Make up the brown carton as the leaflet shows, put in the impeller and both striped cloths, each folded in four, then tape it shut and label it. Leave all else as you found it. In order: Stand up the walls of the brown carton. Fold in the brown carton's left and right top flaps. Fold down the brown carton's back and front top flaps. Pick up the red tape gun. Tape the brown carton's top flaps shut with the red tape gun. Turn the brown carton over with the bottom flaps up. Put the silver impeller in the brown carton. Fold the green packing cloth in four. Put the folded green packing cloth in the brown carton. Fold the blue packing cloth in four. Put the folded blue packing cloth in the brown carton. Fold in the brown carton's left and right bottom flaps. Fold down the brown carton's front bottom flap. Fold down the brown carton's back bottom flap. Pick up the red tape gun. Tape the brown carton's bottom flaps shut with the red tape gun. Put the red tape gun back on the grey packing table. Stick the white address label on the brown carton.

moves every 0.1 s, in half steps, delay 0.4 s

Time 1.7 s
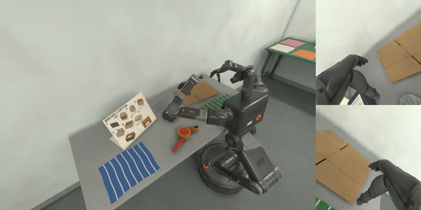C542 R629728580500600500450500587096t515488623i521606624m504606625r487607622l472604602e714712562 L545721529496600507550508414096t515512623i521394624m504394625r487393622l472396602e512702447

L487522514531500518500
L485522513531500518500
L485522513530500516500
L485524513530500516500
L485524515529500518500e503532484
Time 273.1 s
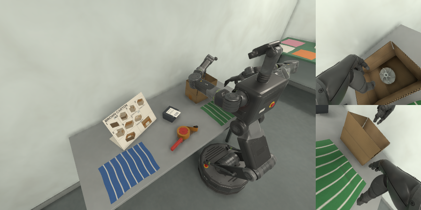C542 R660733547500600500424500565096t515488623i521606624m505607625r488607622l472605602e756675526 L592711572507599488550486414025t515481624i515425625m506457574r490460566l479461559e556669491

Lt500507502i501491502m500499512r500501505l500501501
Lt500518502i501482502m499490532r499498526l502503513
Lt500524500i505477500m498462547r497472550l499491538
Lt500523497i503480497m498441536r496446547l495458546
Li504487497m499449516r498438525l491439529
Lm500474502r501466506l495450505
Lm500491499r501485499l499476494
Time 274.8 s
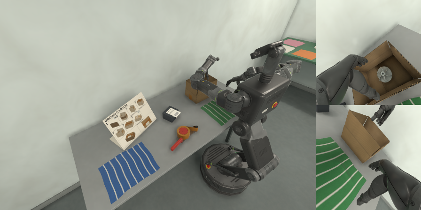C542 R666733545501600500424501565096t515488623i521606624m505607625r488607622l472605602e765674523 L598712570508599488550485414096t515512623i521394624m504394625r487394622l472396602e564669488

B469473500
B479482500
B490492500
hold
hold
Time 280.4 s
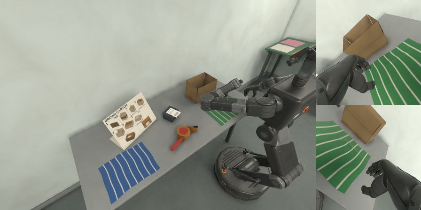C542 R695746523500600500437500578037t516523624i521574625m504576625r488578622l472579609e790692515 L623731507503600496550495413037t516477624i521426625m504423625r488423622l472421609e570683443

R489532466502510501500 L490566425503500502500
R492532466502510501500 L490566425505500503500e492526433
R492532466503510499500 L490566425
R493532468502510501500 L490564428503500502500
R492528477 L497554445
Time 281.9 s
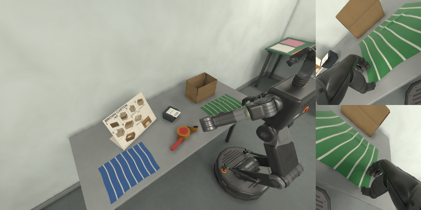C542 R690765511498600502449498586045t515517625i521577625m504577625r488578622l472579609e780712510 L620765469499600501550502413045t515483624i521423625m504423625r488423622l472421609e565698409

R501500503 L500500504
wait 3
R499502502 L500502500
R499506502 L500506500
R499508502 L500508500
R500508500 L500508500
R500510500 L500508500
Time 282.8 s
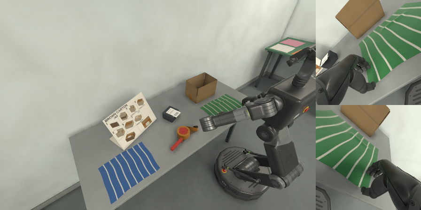C542 R690765511498600502449498586045t515517625i521577625m504577625r488578622l472579609e780712510 L620765469499600501550502413045t515483624i521423625m504423625r488423622l472421609e565699409

R500510500 L500510500
R499508502 L499508502
R499506502 L499508502
R499504502
hold
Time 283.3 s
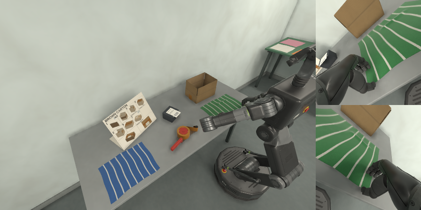C542 R690767511498600502449498586045t515517625i521577625m504577625r488578622l472579609e780713510 L620767469499600501550502413045t515483624i521423625m504423625r488423622l472421609e565699409

Lt501500500
hold
R501504503501502498500
Rt501500500
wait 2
Rt500503500i500499500r500495500l500495500 Lt501497500i500501500r500504500l501505500
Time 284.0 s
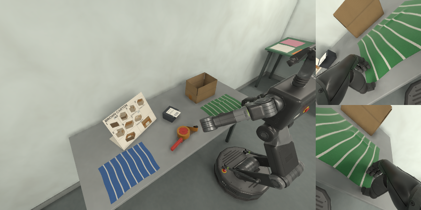C542 R690768511498600501449498586045t515517624i521577625m504577625r488578622l472579609e780713509 L620768469499600501550501413045t514484624i521423625m504423625r488423622l472421609e565700409

Rt501509499i500496500m500498500r500494500l500494500 Lt501490499i500505500m500502500r500506500l501506500
Rt501516497i500492499m500496499 Lt502482497i500509499m500504499
Rt501520496i500491498m500495499r500497500l500498500 Lt502478495i500511498m500506499r500503500l500503500
R499502502t502521495i500488498m500493499r500496500l500497500 Lt502479494i500513497m500508499r500504500l500504500
Rt501509498i500493499r500496500l500496500 Lt500492498i500507499r500505500l500505500
Rt500500501i500498500m500496500r500495500l500495500 Lt499502502i500502501r500505500l500505500
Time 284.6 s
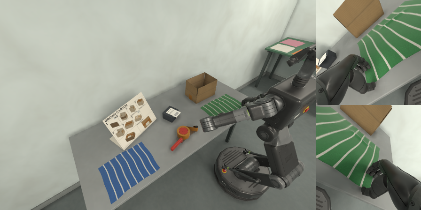C542 R690768511499600501450498587043t515518624i521575625m504576625r488574622l472575609e779713509 L620768469499600501550501413043t515482624i521425625m504424625r488426622l473425609e565700409

Rt499494503i500501501r500496500l500495500 Lt499507503m500501501r500504500l500504500
Rt499492503i500503501m500500501r500499500l500499500 Lt499508503i500497501m500499501r500501500l500501501
Rt499489502i500506501m500502501r500504500l500504500 Lt499511503i500493501m500497501r500496500l500496501
Rt499487502i500508501m500504501r500506500l500506500 Lt499513502i500491501m500495501r500493500l500493500
Rt499488502r500505500l500505500 Lt500511501i500491501
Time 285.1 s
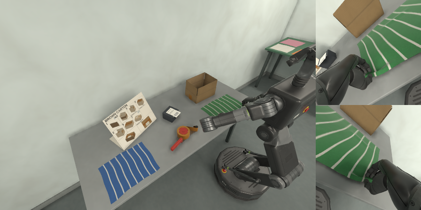C542 R690769512499600502450498587010t517540620i521563623m504568624r488568622l472570609e779714509 L620768470499600502550502413009t517460620i521438623m504433623r488433622l473431609e566700409

Rt499490502m500504501 Lt500511501i500494501m500496501
Rt500491501 Lt500508501i500495501
Rt500492501 Lt500507501m499498501
Rm500499500
Rt500501500r500496500l500496500 Lt500497500i500501500m499500500r500504500l500504500
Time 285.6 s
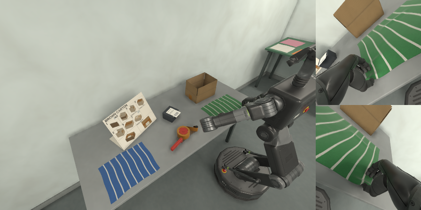C542 R690768511499600502450498587028t515527624i521570625m504570625r488571622l472573609e779714509 L620768470499600502550502413028t515473623i521431625m504430625r488429622l473427609e566700409

Rt501511498i500496499m500497499r500495500l500495500 Lt501484497i500508498m500504499r500505500l500505500
Rt501519495i500491498m500496498 Lt502473492i500514496m501507498
Rt502522494i500490498m500495499 Lt503470490i500515496m501508498r500502500l500502500
Rt501513497r500498500l501498500 Lt501486495i500509498r500503500l500503500
Rt500501501i500499501r500497500l501497500 Lt499501502i500501501m500503500r500504500l500504500
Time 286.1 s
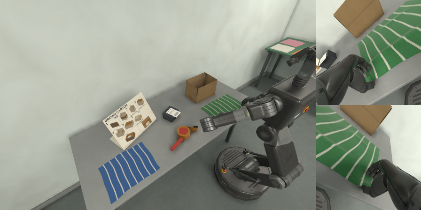C542 R690768512499600502450498587034t515522624i521571625m504572625r488571622l472573609e779713509 L620768470499600502550502413036t515479624i521428625m504428625r488429622l472427609e566700409

Rt499495502r500497500l500497500 Lt499505503i500501501m500501501r500504500l500504500
Rt499493503i500502501m500500501r500499500l500499500 Lt499508504i500499501m500499501r500501500l500501500
Rt499489503i500505501m500501501r500502500l500503500 Lt499513504i500494501m500497501r500497500l500497500
R500500500t499488503i500506501m500502501r500504500l500504500 Lt499515504i500492502m499496502r500495500l500495500
Rt499490502l500504500 Lt499512503i500492502
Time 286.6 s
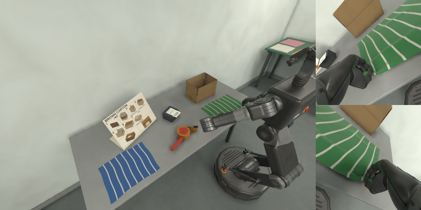C542 R690769512499600502450498587006t517543620i521561623m504566624r488566622l473567609e779714509 L620769469499600501550502413001t517454618i521440623m505436623r488435622l472433609e566700409

Rt500491501i501503501 Lt499510502i500493502m500497502
Rt500492501m500501501 Lt500509501m500497501r500499500l500499500
Rt500492501 Lt500508501i500496501
Rt500498501i500498500m500499500r500499500l500498500 Lt500505501i501498501m500500501r500501500l500501500
Rt500506499i499496499r500494500l500494500 L498504499t500501500i501500500r500503500l500502500
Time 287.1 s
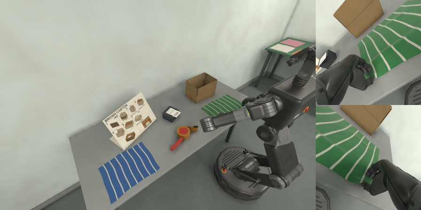C542 R690768511499600502450498587022t515531624i521567625m504567625r488568622l472570609e779714509 L620768470499600502550502413020t515469624i521435625m504433625r488433622l472431609e566700409

Rt501513497i499493498m500497499 Lt500493499i500504499m500502499r500506500l500506500e499496506
Rt501517496i500492498m500496499l500496500 Lt500498500i500501500m500502500r500500499l501500500
Rt501511497i500495499l500498500 Li500501500r500498500
Rt500502500i500499500r500498500l500498500 Li500499500m500501500r500497500l500497500
Rt499498501r500497500l500497500 Lt500498500i500501500m500502500r500501500l500501500
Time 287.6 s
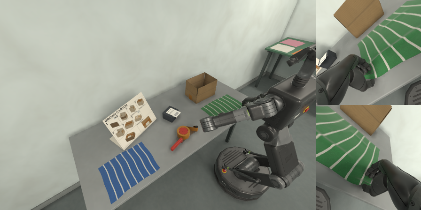C542 R690768511499600502450498587025t515526624i521566625m504567625r488566622l472568609e779713509 L620768470499600502550502413028t515475624i521432626m504432626r488433622l472431609e565700409

Rt499497501 Lt500493498i500504499m500502499r500507500l500507500
Rt499496502i500501501 Lt501486496i499508498m500504499
Rt500496501i500502501 Lt502482495i499509498m500505499
Rt500496501m500499501r500499500l500499500 Lt501489497i500505498m500503499
Rt500499500i500500501 Lt501493498i500504499m500503500r500502500l500502500
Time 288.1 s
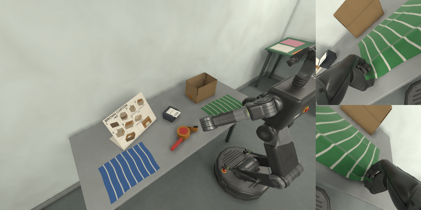C542 R690768511499600502450498587008t516539622i521560624m504564624r488561622l472563609e779714509 L620768469499600502550502413024t515473624i521435625m504434625r488433622l473431609e565699410

Rt500503499i500498500m500498500 Li500504499m500502500r500502500l500502500
Rt501508498i500496499m500497499 L500500500t500493498i500506499m500503500r500502500l500502500
Rt502518494i500491497m500494499r500499500l500499500 Lt502482492i499512496m500506498r500502500l500502500
Rt503526488i499486494m500492497 Lt502479489i499514494m500507497r500502500l500502500
Rt503523488i499487494m500493497r500498500l500498500 Lt502478489i499516494m500507497r500503500l500503500
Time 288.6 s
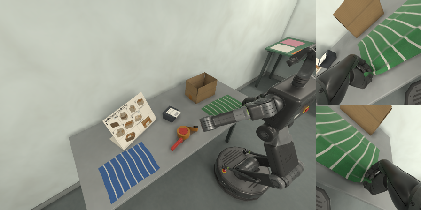C542 R690768511499600502450498587012t515535623i521561625m504563625r488559622l472561609e779714509 L620768469499600502550502413002t517458621i521442623m504439624r488441622l473438609e565699410

R499498502t503522489i499485494m500494498r500498500l500498500
Lt503478489m501506498
Ri500484494r500498500l501498500 Lt503477488i500518493m501507498r500502500l500502500
Rt504522488i500482493m500494498r500498500l501498500 Lt503476488
Rr500498500l500498500 Lm500507497
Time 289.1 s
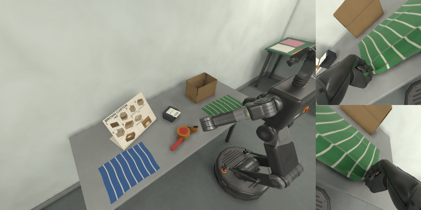C542 R690769511499600502450498587000t515545620i520558624m504556623r488557622l472559609e779714509 L620768469499600502550502413000t516457621i520442624m504443623r488444622l473442609e565699410

Lt503475487i501519493m500508497r500501500l500501500
Rt504523488i500481493m501494498r500498500l500499500 Lr500501500l500501500
Rl500499500 Li500519492l500501500
Rl500499500 Lt502474487i497519492m500508497r500502500l500502500
Rt503524487i498481492m500493497r500499500l500498500
Ri498481492 Lt502473486
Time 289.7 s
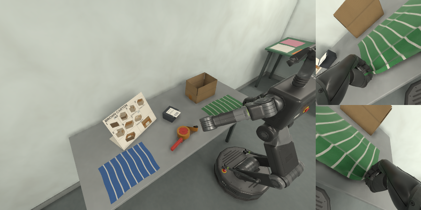C542 R690768511499600502450498587000t515546621i520558625m504555623r488554622l472556609e779714509 L620768469499600502550502413000t517457622i521443625m504444624r488447622l472445609e565699410

L498502499499500502500i502521491m501507496
Ri501480492m501493497 Lr500501500
Rr500499500
Lm501507497l500501500
Li495520491
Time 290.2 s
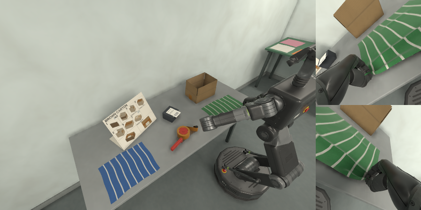C542 R690768511499600502450498587000t515546621i519558625m503555624r488552622l472553609e779714509 L620768470499600502550502413000t516456622i517442625m503446624r488449622l472447609e565699410

hold
L499502502t500473486m500507497
R499490502498500499500 L496494502498500499500
R498480503 L496484502497500498500i495521491
R497472505497500498500m501493497 L497474505497500498500r500501500l500501500
R496472507 L496470507497500498500t500473485m501506497
R494470510495500497500 L493468512497500498500i490518493m501505498r500502500
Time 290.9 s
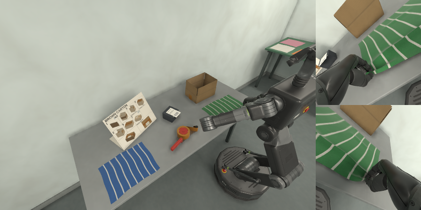C542 R690768511499600502450498587000t514546621i517558625m503554624r488551622l472553609e779713509 L620768469499600502550502413000t520456622i524443626m504447624r488450622l472448609e565699410

R491468516t505525487l500499500 L491468516495500497500
R490466517495500497500 L489466519495500497500i490518492l500501500
R489466519495498497500 L489466519495500497500t502476486i491519491m500506497
R487468523495500497500i503479491m501492496r500499500 L487468523495500497500
R485470526495500497500 L487470527495500497500i493520491
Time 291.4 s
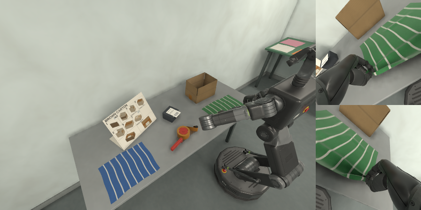C542 R689762513501600499450502587000t514546621i517558625m503554624r488551622l472553609e778712511 L619762471500600499550499413000t518452621i529445626m504450623r487452622l472449609e564696410

R483470530495500497500e482484524 L484472532495500497500t506477487i500523490e493472517
R485472531495500497500t505525486e483482525 L482472531e493472517
R483476534497500498500 L481476533497500498500m502508496
R482480536495500497500 L480480535495500497500
R479480537 L478480538495500497500
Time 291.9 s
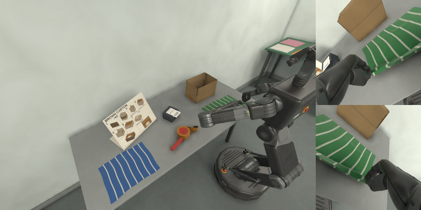C542 R686754518503600495450506586000t514547621i518558626m503555624r488550622l472552609e775710516 L616754476503600494550494414000t514451621i522443627m502448625r488452622l472450609e562691413

R479482537497500498500 L480482539495500497500
R478486538495500497500 L480486539
R479490541495500497500 L477490540497500498500
R479492541497500498500 L476492542497500498500
R478494538497500498500 L476494542495500497500
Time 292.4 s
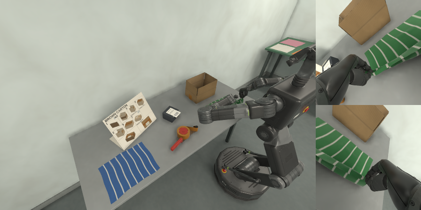C542 R682749526505599491450510586000t514547621i518558626m503555624r488550622l472552609e770707521 L611749485505599490550489414000t515451621i522443627m503448625r488452622l472450609e561686416

R480498539497500498500 L479498541495500497500
R480502539495500497500 L478502538497500498500e503490523
R480504539495500497500 L478504538497500498500
R480506539 L478506538497500498500
R479510537496500500500 L479510537495500497500
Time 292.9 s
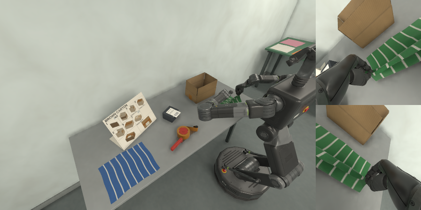C542 R676747536508599487450515586000t514547621i518558626m503555624r488550622l472552609e764706525 L606747495507599486549484414000t515451621i522443627m503448625r488452622l472450609e561684421

R483514534497500498500 L480514535
R482516531495500497500 L483516534497500498500
R485516531497500498500 L484516532497500498500
R485516526497500498500 L487516527497500498500
R490518522 L488518521497500498500
